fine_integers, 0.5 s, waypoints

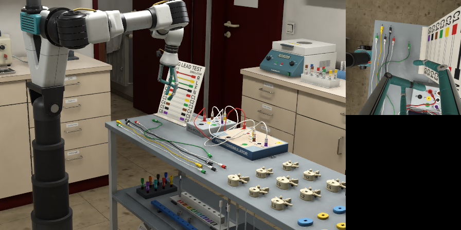R 606 59 155, -7 14 -99, 89 -44 -13, 75, tips 0 53 154, 34 20 200, -34 20 200. Base. Camera -837 -1829 763, 60 75 -28, 79 -62 2
60558,5945,15456,-25388,-15638,-162,7527,0,5313,15411,3422,2017,19970,-3395,1972,19997,0,0,0

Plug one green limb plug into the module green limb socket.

61761,7417,12514,-26049,-7331,659,7531,0,5315,15410,3437,2034,19972,-3421,1990,20001,7,-1,2
